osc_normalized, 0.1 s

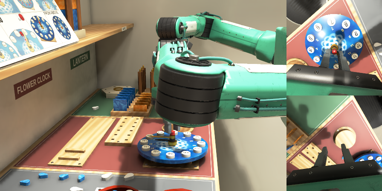R 490 -149 137, 0 0 -100, -87 50 0, 40. L 460 110 90, 0 0 -100, 70 71 0, 22. Base. Camera 381 1021 435, 17 -95 -26, -99 -16 -3

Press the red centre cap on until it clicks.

[0.000, 0.000, 0.000, 0.000, 0.000, 0.000, 0.28, -0.003, 0.003, 0.005, 0.000, 0.000, 0.000, 0.60, 0.000, 0.000, 0.000]
